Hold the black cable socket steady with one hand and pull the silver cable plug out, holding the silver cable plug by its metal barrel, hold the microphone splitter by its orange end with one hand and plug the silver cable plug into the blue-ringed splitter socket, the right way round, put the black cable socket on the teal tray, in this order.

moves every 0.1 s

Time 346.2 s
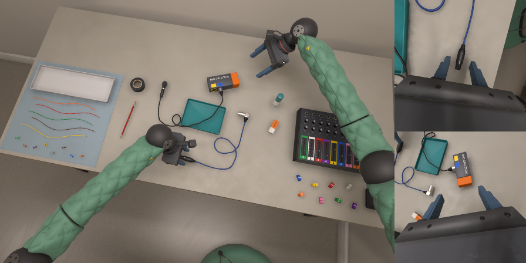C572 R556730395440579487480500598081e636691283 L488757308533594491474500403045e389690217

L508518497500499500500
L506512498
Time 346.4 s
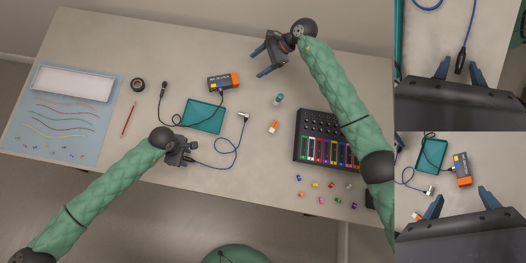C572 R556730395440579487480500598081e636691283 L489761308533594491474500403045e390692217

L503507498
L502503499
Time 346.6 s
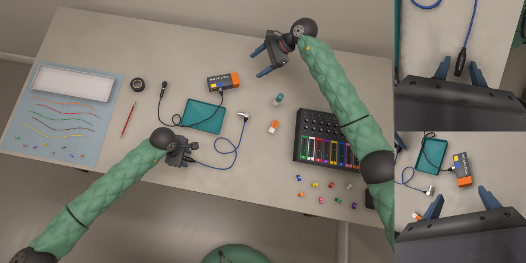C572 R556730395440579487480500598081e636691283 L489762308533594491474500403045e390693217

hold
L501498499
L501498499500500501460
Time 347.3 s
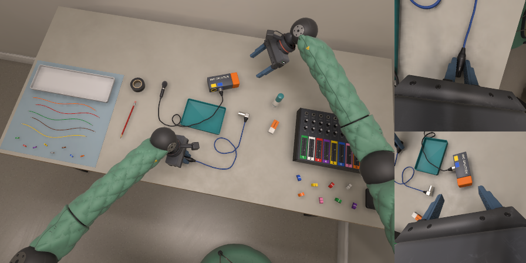C572 R556730395440579487480500598081e636691283 L490762308532594491474499403017e391693217

hold
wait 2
L501493499
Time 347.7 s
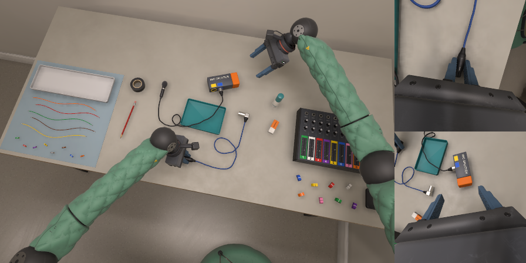C572 R556730395440579487480500598081e636691283 L490762308532594491474499403017e391693217

L501487500501501500500
L502480504501503500500
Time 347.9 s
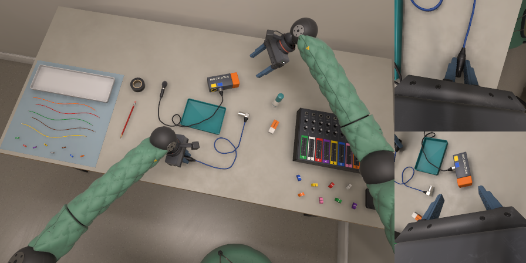C572 R556730395440579487480500598081e636691283 L490759308532594491473500404017e390693217

L503477510500504500500
L506478521499506500500
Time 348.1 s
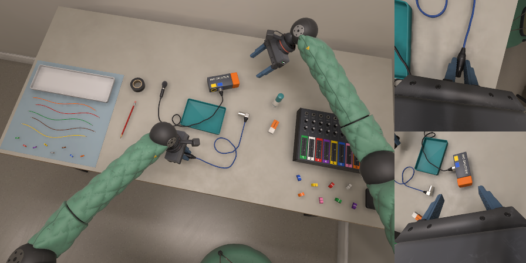C572 R556730394440579487480500598081e636691283 L490755311532594490470500405017e391692219

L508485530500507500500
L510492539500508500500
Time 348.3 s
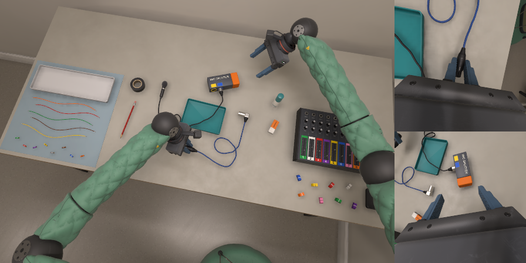C572 R556730395440579487480500598081e635691283 L492752318532594488465500406017e394692225

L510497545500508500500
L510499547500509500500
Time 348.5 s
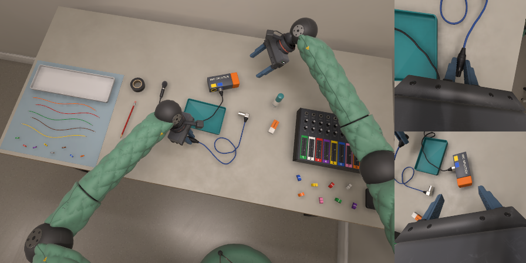C572 R556730395440579487480500598081e635691283 L494753328531594485459499409017e400693232

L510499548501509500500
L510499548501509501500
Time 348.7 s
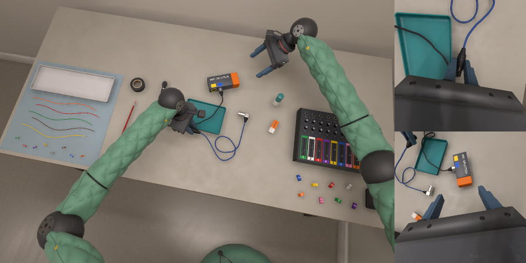C572 R556730395440579487480500598081e636691283 L495753338530594483453500412017e406694240

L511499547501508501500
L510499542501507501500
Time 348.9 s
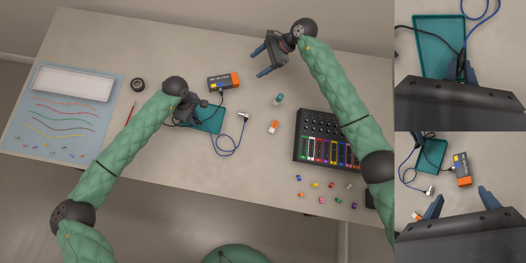C572 R556730395440579487480500598081e636691282 L498753348529594482448499415017e413694248

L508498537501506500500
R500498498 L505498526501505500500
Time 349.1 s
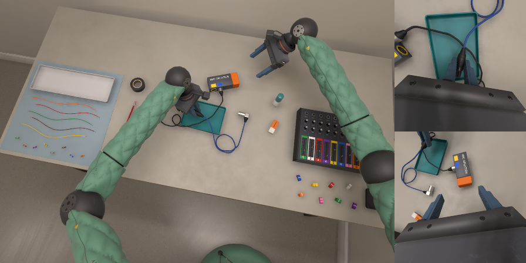C572 R556730395440579487480500598081e636691282 L499753355528594480445499417017e419693254

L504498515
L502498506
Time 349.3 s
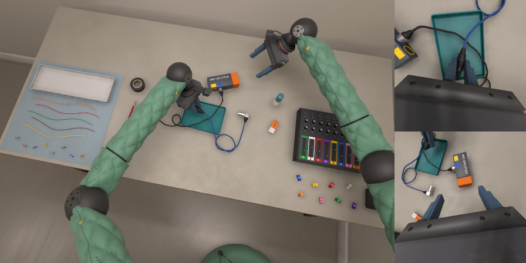C572 R556730395440579487480500598081e636691282 L499753358528594480443500418017e422692257

L501498501500501500500
hold
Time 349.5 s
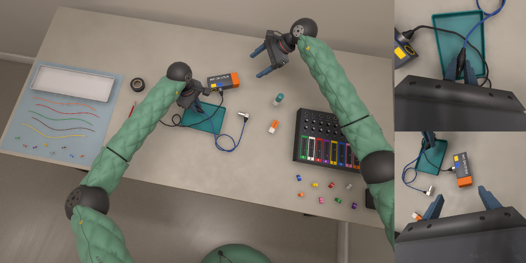C572 R556730394440579487480500598081e636691282 L499753358528594480442500418017e423692257

hold
L501503499e511506504
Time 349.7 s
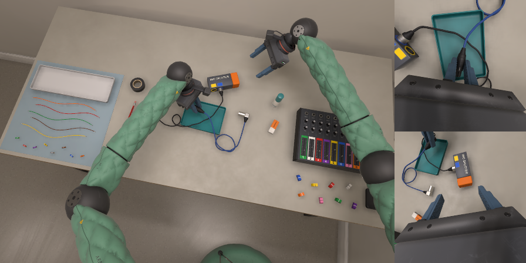C572 R556730394440579487480500598081e636691282 L500753358528594480442500418017e423692258

R501498499 L501506499e512508504
L501510498
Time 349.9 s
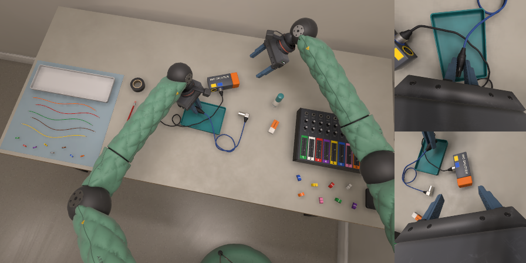C572 R556730395440579487480500598081e636691282 L500755358528594480442500418017e424693257

L500511499
L500511499
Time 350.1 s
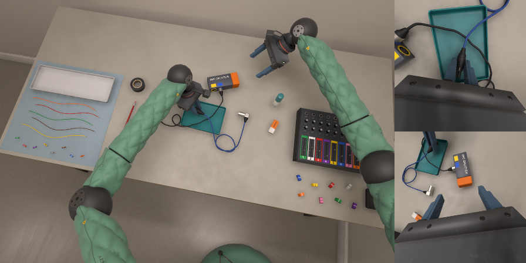C572 R556730395440579487480500598081e636691282 L499758358528594480443499418017e424694257

L501509499
L501506499
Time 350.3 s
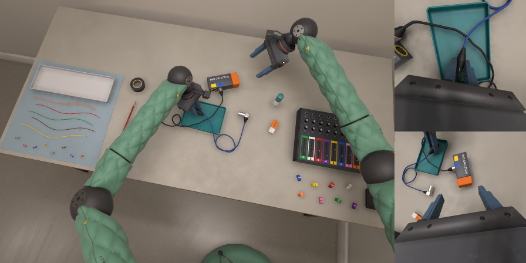C572 R556730395440579487480500598081e636691282 L500760358528594480442500418017e425695257

L501504499501500501516
hold
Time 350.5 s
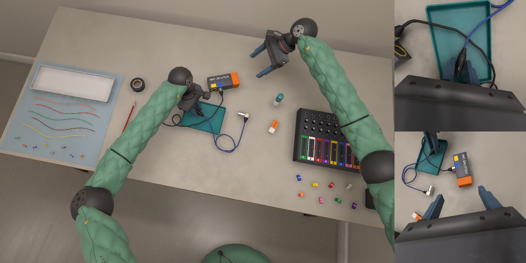C572 R556730395440579487480500598081e636691282 L500761358527594481442500418033e425695257

L500499499500500500500
hold
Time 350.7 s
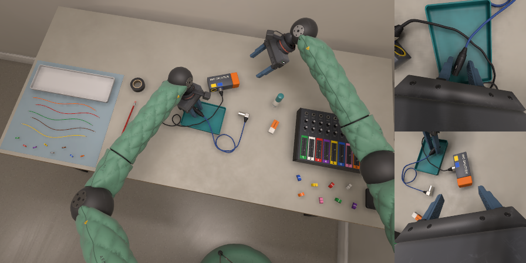C572 R556730395440579487480500598081e636691282 L499761358528594480442500418033e425696257

hold
hold
L500494500
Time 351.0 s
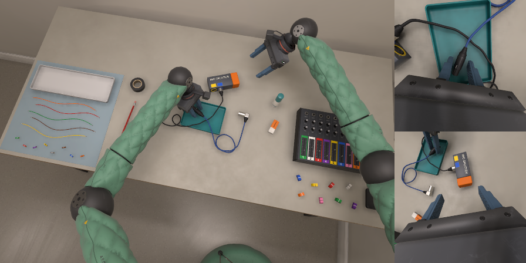C572 R556730395440579487480500598081e636691282 L499761358528594480442500418033e425696257

L498488501
L495479503
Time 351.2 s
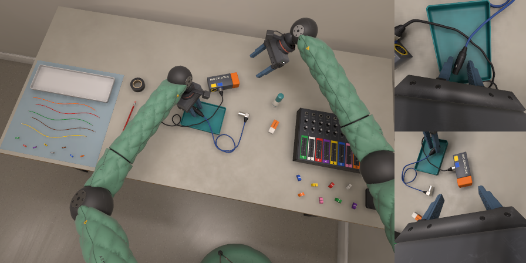C572 R556730395440579487480500598081e636691282 L499759359528594480442500418033e424695257

L493470504500500500536
L492462506
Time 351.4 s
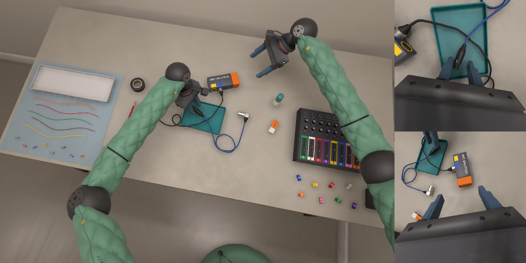C572 R556730395440579487480500598081e636691282 L497754360528594480443500418033e423692258

L492457506
L492455506
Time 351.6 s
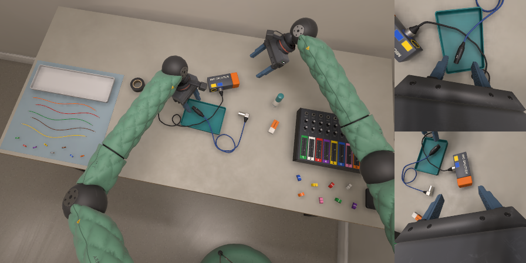C572 R556730395440579487480500598081e636691282 L495746361528594480442500418065e421689259

L492455506
L493460505
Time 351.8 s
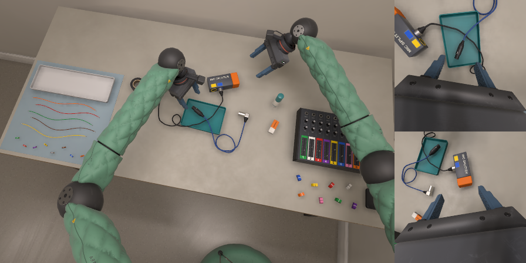C572 R556730395440579487480500598081e636691282 L494739362528594480443500418069e420685260

L494464504
L497475502
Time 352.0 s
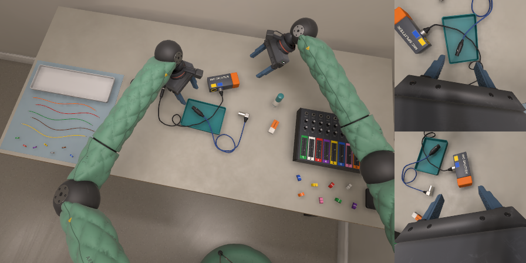C572 R556730395440579487480500598081e636691282 L492729364528594480443500418069e419682261

L498483501
L500492499
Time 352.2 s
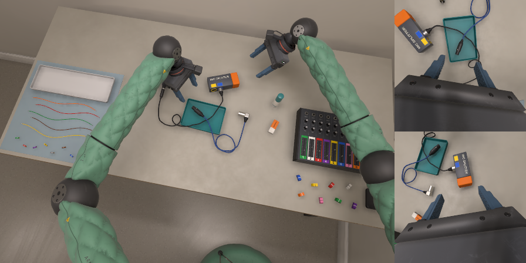C572 R556730395440579487480500598081e636691282 L491726364528594480442500418069e418680261

L500496499
hold
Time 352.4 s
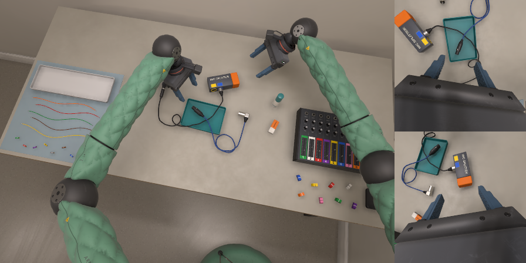C572 R556730395440579487480500598081e636691282 L491725364528594480442500418069e418680261

hold
hold
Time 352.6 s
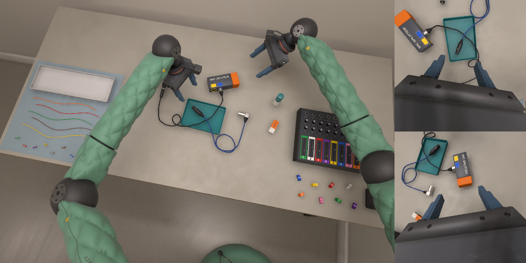C572 R556730395440579487480500598081e636691282 L491725364528594480442500418069e418680261

hold
hold
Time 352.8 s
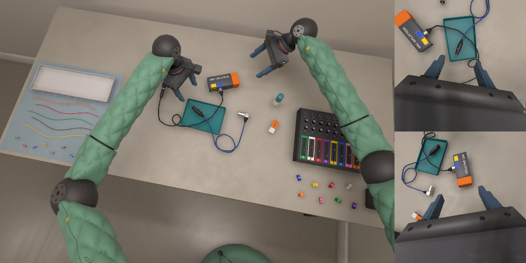C572 R556730395440579487480500598081e636691282 L491725364528594480442500418069e418680261

hold
hold
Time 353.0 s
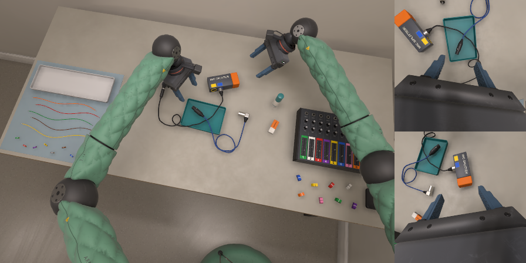C572 R556730395440579487480500598081e636691282 L491725364528594480442500418069e418680261

hold
hold
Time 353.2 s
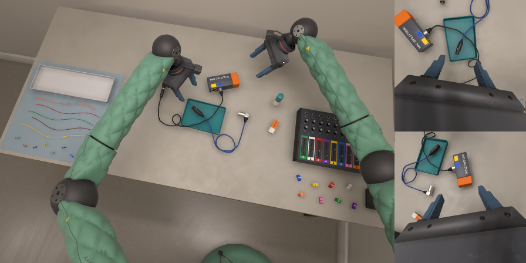C572 R556730395440579487480500598081e636691282 L491725364528594480442500418069e418680261

done
